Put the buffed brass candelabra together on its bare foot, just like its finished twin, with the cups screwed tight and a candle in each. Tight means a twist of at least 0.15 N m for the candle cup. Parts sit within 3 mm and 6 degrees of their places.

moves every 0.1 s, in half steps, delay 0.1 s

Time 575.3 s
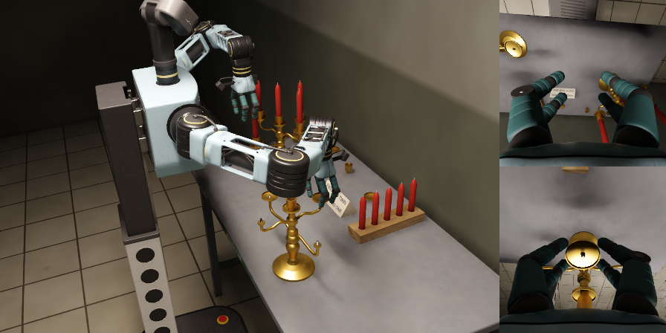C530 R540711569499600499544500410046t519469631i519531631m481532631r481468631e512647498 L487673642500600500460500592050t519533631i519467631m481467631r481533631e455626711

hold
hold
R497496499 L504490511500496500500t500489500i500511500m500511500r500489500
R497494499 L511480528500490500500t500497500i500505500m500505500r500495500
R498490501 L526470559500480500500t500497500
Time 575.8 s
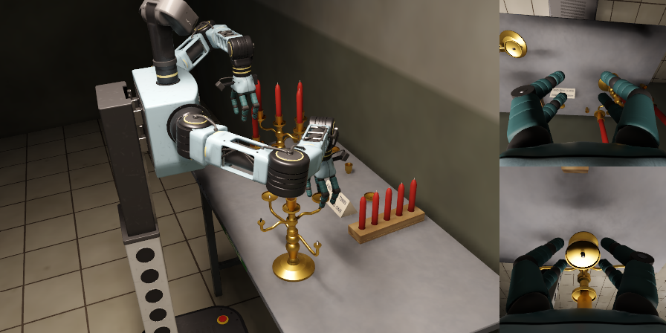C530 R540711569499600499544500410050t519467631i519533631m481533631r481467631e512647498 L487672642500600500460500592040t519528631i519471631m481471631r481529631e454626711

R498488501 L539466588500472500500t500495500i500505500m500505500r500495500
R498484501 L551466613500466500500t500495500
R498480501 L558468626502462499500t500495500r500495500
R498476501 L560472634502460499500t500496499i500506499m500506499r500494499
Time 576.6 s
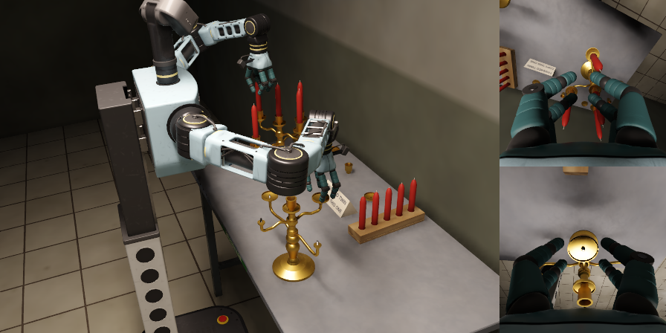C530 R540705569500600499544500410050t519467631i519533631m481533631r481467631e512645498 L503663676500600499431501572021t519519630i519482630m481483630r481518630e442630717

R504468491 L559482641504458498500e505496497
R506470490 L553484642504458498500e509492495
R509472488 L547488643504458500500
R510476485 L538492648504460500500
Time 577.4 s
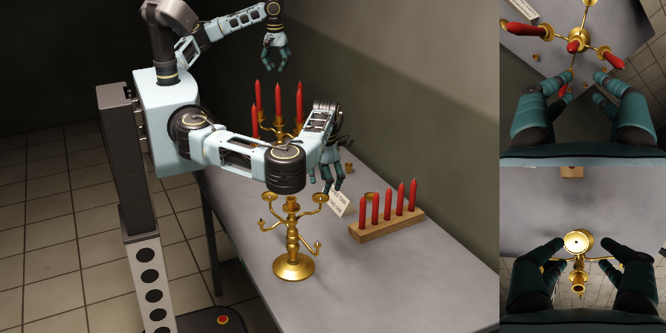C530 R543698565499600499544500410050t519467631i519533631m481533631r481467631e510644496 L517660720500600498407500537027t519522631i519478631m481478631r481522631e444629716

R518490474502500499500 L452542633504458500500e472514511
R521492472e492492490 L438564616504460500500e454520516
R522492470 L431584599504460498500
R524490469 L436606579502460499500
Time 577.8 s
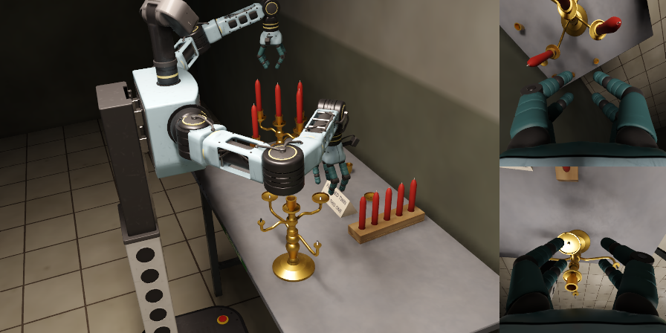C530 R547696562500600500544500410050t519467631i519533631m481533631r481467631e509643494 L511667740500600499401500516027t519522631i519478631m481478631r481522631e439632718

R524490469 L445622562502460499500
R526490468 L457634546502460499500
R526492468 L466642537502460499500
R524492469 L472644527502460499500
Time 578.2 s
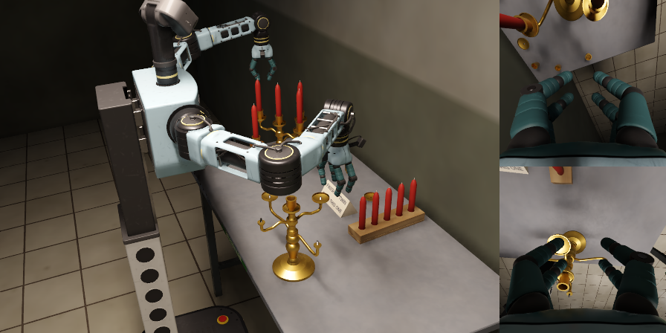C530 R550695557500600500544500410050t519467631i519533631m481533631r481467631e508642493 L503686750500600500400500495027t519522631i519478631m481478631r481522631e432639720

R522492470 L475646521500460500500
R520492473 L479648516500460500500
R519492476 L484650513502460499500e515532499
R515492478 L489650509502460499500
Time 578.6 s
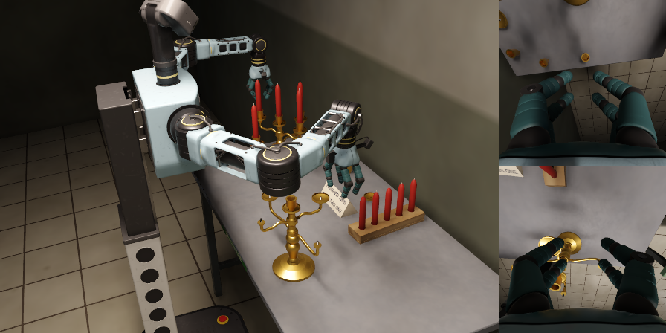C530 R554694553500600500544500410050t519467631i519533631m481533631r481467631e507642492 L499709753499600499403499474027t519522631i519478631m481478631r481522631e431645721

R514494481 L490650508502460499500
R511494483 L493648504502460499500
R510496485 L494642501501462497500
R508496489 L496620500501468497500
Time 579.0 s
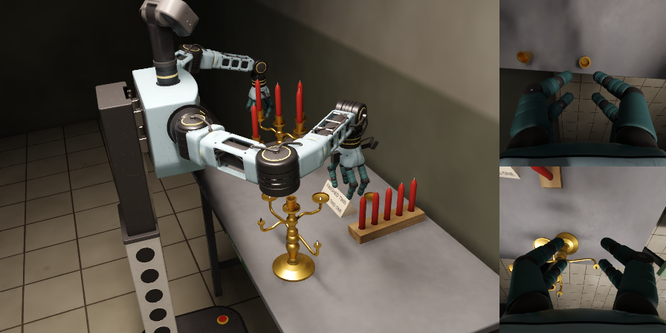C530 R557693550500600500544500410050t519467631i519533631m481533631r481467631e507642492 L498732755499600499411499454027t519522631i519478631m481478631r481522631e437651719

R504498491 L497594499501474497500
L499558498
R500498496
hold
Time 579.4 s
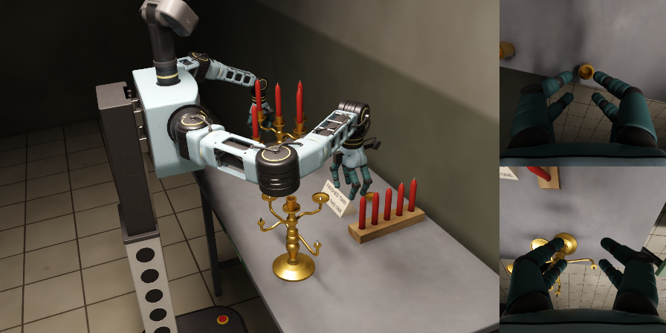C530 R558693549500600500544500410050t519467631i519533631m481533631r481467631e507642492 L498746755500600499418499443027t519522631i519478631m481478631r481522631e441657717

hold
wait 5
R498500496 L498498496
L500498496
hold
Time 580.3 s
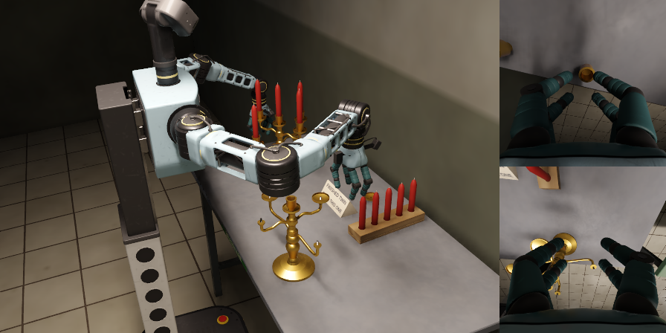C530 R558692549500600500544500410050t519467631i519533631m481533631r481467631e507642492 L498747755500600500418500442027t519522631i519478631m481478631r481522631e441657717

hold
L498498496
hold
hold
L494514494
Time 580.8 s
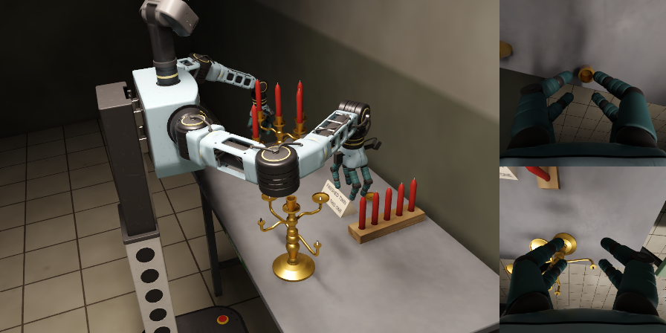C530 R558693549500600500544500410050t519467631i519533631m481533631r481467631e506642492 L498747755500600500418500442027t519522631i519478631m481478631r481522631e441657717

L494530489
L493550488
L493560488502498499500
L493560492
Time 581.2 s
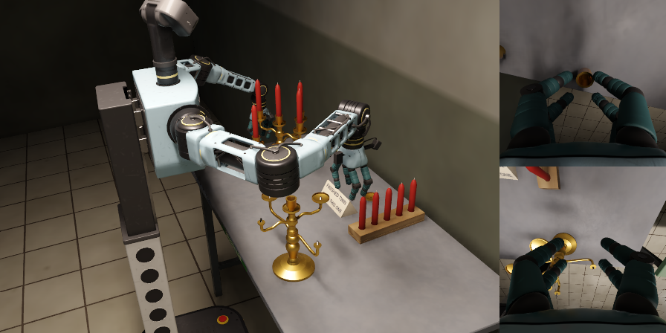C530 R558693549500600500544500410050t519467631i519533631m481533631r481467631e506642492 L497753753500600500418500442027t519522631i519478631m481478631r481522631e442660716

L496550493
L498532496
hold
hold
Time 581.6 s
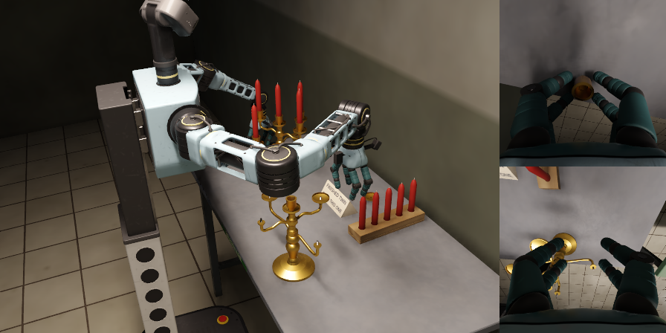C530 R558693549500600500544500410050t519467631i519533631m481533631r481467631e506642492 L497759753500600500419500442027t519522631i519478631m481478631r481522631e444664714

hold
hold
Lt500496500i500505500m500505500r500495500
hold
Lt500496500i500505500r500495500
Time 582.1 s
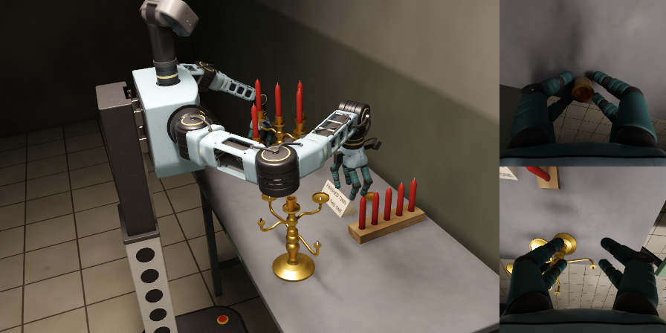C530 R558693549500600500544500410050t519467631i519533631m481533631r481467631e506642492 L497760753500600500419500442022t519519631i519481631m481481631r481519631e444664714

Lt500496500i500505500m500505500r500495500
Lt500496500i500505500m500505500r500495500
Lt500496500i500505500m500505500r500495500
Lt500496500i500505500m500505500r500495500
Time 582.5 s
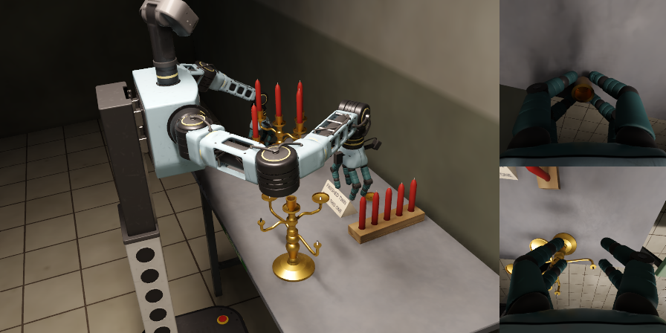C530 R558693549500600500544500410050t519467631i519533631m481533631r481467631e506642492 L497760753500600500419500442011t519514631i519487631m481486631r481514631e444664714

Lt500496500i500505500m500505500r500499500
Lt500496500i500505500m500499500r500501500
Lt500496500i500506500
Lt500495500i500500499
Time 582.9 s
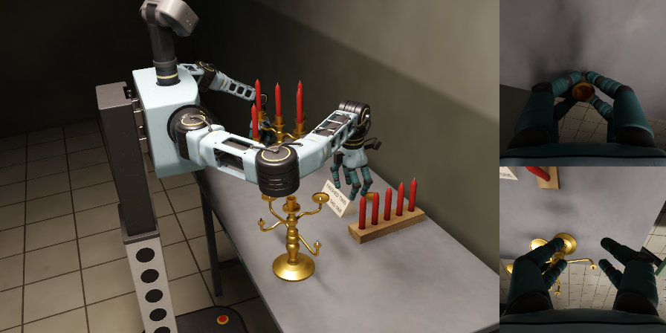C530 R558693549500600500544500410050t519467631i519533631m481533631r481467631e506642492 L497760753500600500419500442002t519510631i519491632m481487631r481514631e444664714

Lt500495500
Lt500499500i500503499m500501500r500498500
Lt500496498i500511497m500509497r500491497
Lt500492495i500518492m500516493r500484493
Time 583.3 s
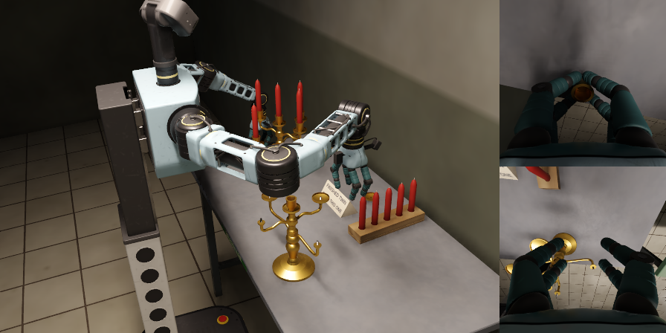C530 R558693549500600500544500410050t519467631i519533631m481533631r481467631e506642492 L497760753500600500419500442000t519507631i519493631m481487631r481513631e444664714

Lt500491495i500517491m500517492r500483492
L497496499t500493497i500513494m500512495r500488495
L497480499t500493497i500513494
L498456496e485468515
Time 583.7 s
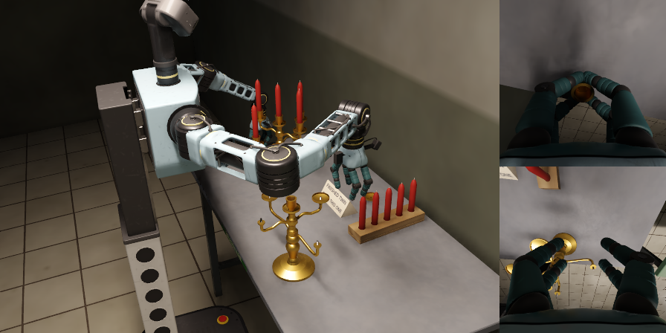C530 R558693549500600500544500410050t519467631i519533631m481533631r481467631e506642492 L497759753500600500419500442000t519507630i519495630m481491630r481510630e444664714

L498420496500498500500e472444524
L498386496500496500500e459432529
L497362495500494500500t500491496i500515493m500513495r500487494
L496350493498494501500t500490495i500517491m500514493r500485493
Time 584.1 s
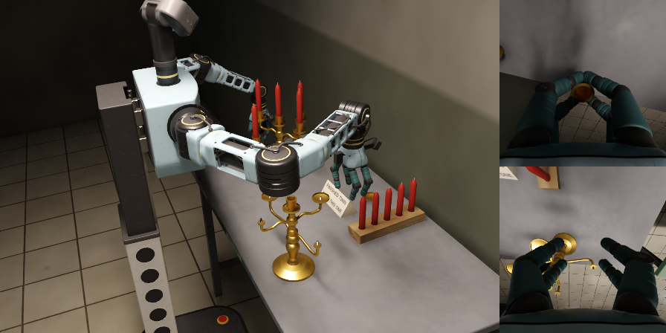C530 R558693549500600500544500410050t519467631i519533631m481533631r481467631e506642492 L497745753501600501420501440000t519507630i519495631m481491630r481510630e438654718

L497346490498492501500t499489495i500518490m500516492r500483492
L499344489498492501500
L499342487501492502500i500518490
L499342485501492502500
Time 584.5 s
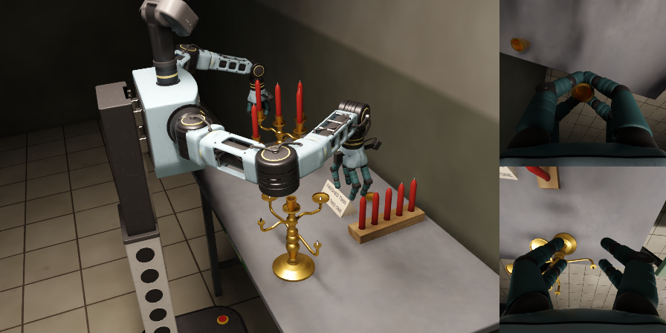C530 R558693549500600500544500410050t519467631i519533631m481533631r481467631e507642492 L497722751501600501422501437000t519507630i519495631m481492630r481509630e429646721

L499342482499492503500
L499342478498492501500
L499344473498492501500
L499344469
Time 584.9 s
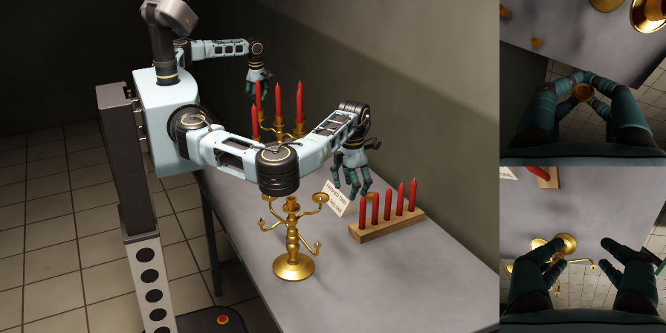C530 R558693549500600500544500410050t519467631i519533631m481533631r481467631e507642492 L498698749501600501425501434000t519507630i519495631m481492630r481509630e425642721

L499346462498492501500e505464497
L499348453
L501354440499492503500
L501362427501492502500
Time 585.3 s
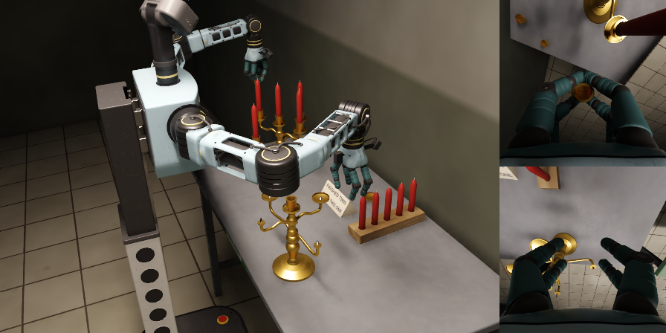C530 R558693549500600500544500410050t519467631i519533631m481533631r481467631e507642492 L498676742501600500427501432000t519507630i519495631m481492630r481509630e425637721

L502378408501492502500
L503400389500492500500
L502436371498492501500
L503470357498492501500
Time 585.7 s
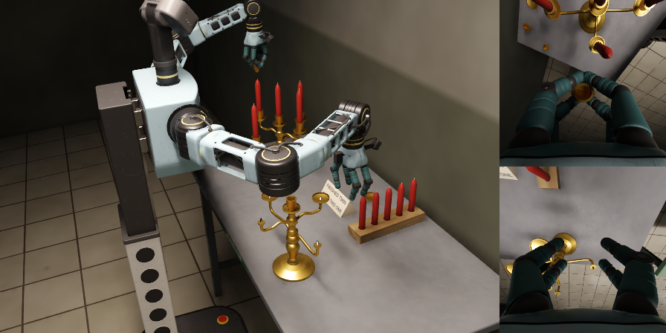C530 R558693549500600500544500410050t519467631i519533631m481533631r481467631e507642492 L499660727501600501430502428000t519507630i519495631m481492630r481509630e427633720

L503498348e512492498
L504514345498492501500e519490497
L503524343498492501500
L503528343496492502500
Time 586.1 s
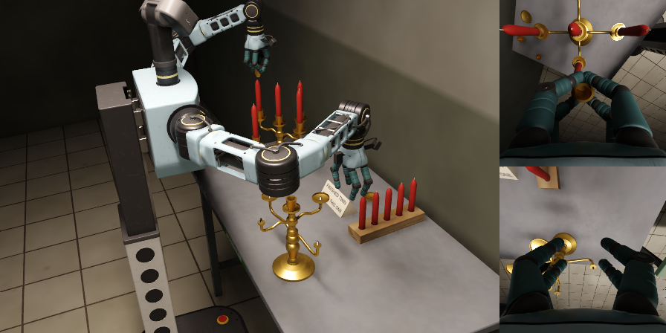C530 R558693549500600500544500410050t519467631i519533631m481533631r481467631e507642492 L500660705500600502433502426000t519507630i519495631m481492630r481509630e429632720

L501532344496492502500
L502534346
L502536346497492499500
L502536346497492499500e574482477
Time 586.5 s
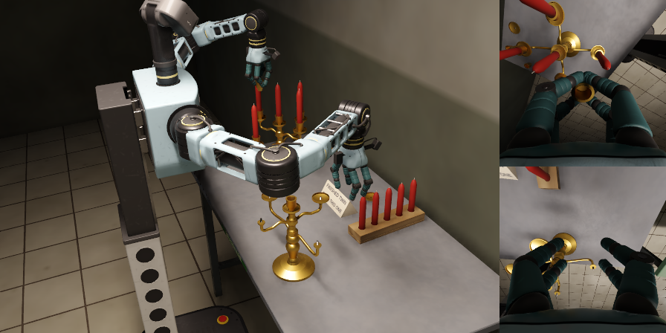C530 R558693549500600500544500410050t519467631i519533631m481533631r481467631e507642492 L500665682500600502436501423000t519507630i519495631m481492630r481509630e437631719

L502536346497492499500e582480471
L500538347497492499500e589478462
L500540347
L500542347497494499500
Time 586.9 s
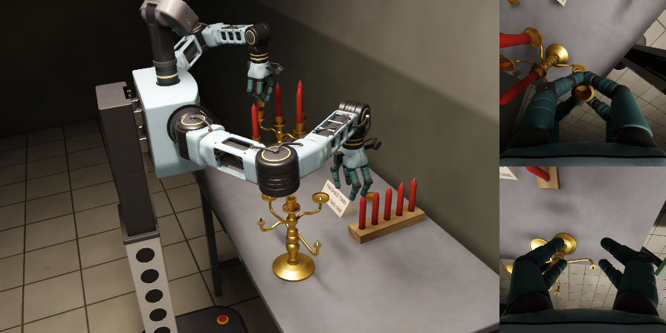C530 R558693549500600500544500410050t519467631i519533631m481533631r481467631e507642492 L501671659500600502439501421000t519507630i519495631m481492630r481509630e450627714

L500542347497494499500
L500544347497492499500t500490495
L500544347497492499500e604492411
L501546349496492500500e600496399
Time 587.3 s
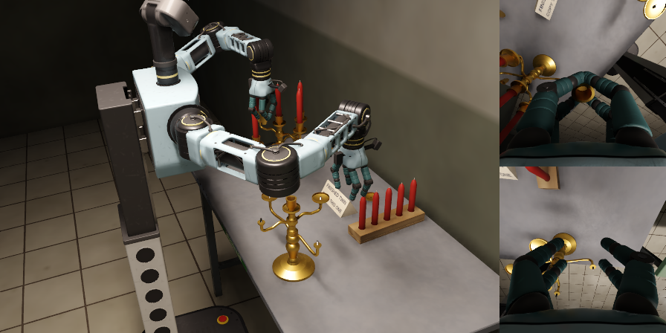C530 R558693549500600500544500410050t519467631i519533631m481533631r481467631e507642492 L502678636500600502442502418000t519505630i519498630m481492630r481509630e466626702

L501548349496492500500e593500392
L499548350497492499500
L500552351497492499500
L499554352497492499500
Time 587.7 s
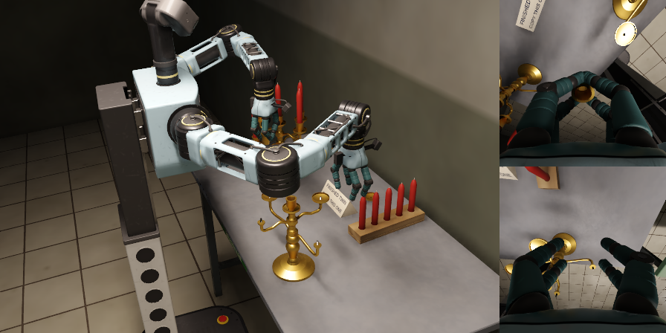C530 R558693548500600500544500410050t519467631i519533631m481533631r481467631e507642492 L503685613499600502446501416000t519505630i519498630m481492630r481509630e480626685

L499560357
L497564367496494497500
L498564394496494497500
L497556424
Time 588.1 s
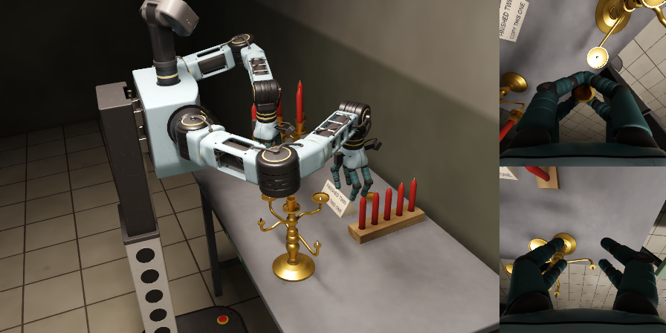C530 R558693548500600500544500410050t519467631i519533631m481533631r481467631e507642492 L503695593499600502449501414000t519505630i519498630m481492630r481509630e489630666

R496498502 L497540458e510516456
hold
hold
Lt499492496i500513493m500513494r500486493
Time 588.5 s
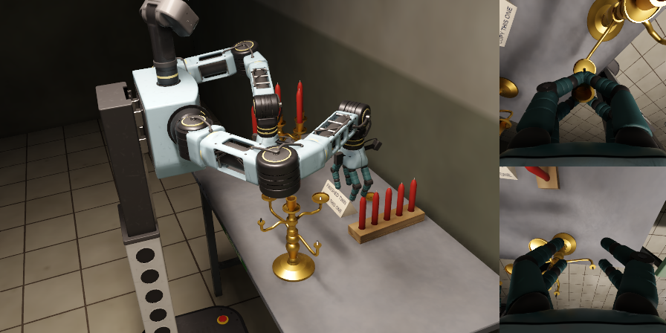C530 R558693548500600500544500410050t519467631i519533631m481533631r481467631e507642492 L503700587500600501450500414000t519505630i519498630m481492630r481509630e490632661

Lt499494498i500510495m500510496r500489495
L497498499
Lt499494497
hold
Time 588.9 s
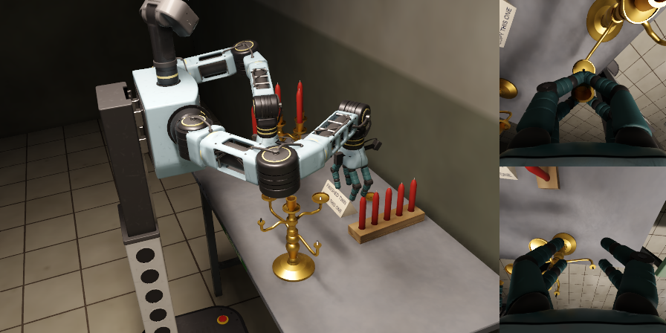C530 R558693548500600500544500410050t519467631i519533631m481533631r481467631e506642492 L503700587500600500450500414000t519505630i519498630m481491630r481509630e490632661

hold
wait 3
L497500504
hold
L496500505
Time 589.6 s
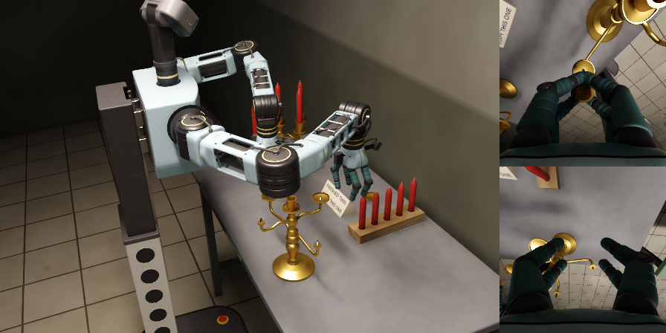C530 R558693548500600500544500410050t519467631i519533631m481533631r481467631e507642492 L503700587500600500450500414000t519505630i519498630m481491630r481509630e490632662

hold
hold
hold
L496510500500490500500
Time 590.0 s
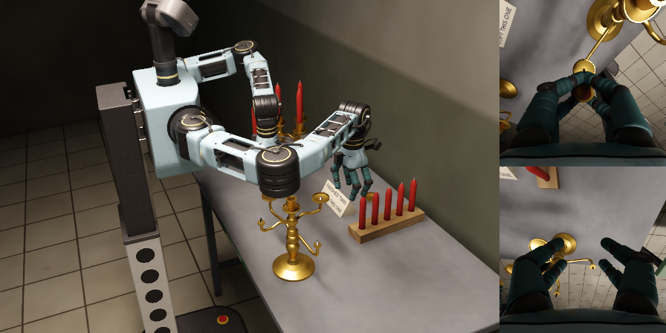C530 R558693548500600500544500410050t519467631i519533631m481533631r481467631e507642492 L503700588500600500450500414000t519505630i519498630m481491630r481509630e490632662

L496522500500480500500
L493536499501468502500
L491546500501462502500
L491548500500470500500
